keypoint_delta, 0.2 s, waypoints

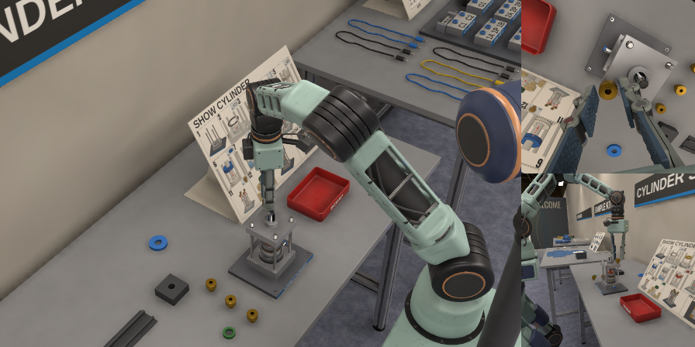R 7 1101 1129, 1 100 1, 12 0 -99, 31. Camera 1289, -1 67 74, 100 1 0

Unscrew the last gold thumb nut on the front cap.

R500500500499500483501500517
